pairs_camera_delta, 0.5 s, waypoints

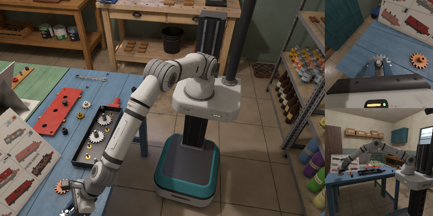R -327 368 799, -64 71 29, -40 -63 66, 21. Base. Camera 898, 1 -73 -68

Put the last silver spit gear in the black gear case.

position x=-1 y=-94 z=+54 rotation rx=+0.0 ry=+4.4 rz=+3.7 grip=-12 | base forward=+1 left=+0 turn_left=+0.0
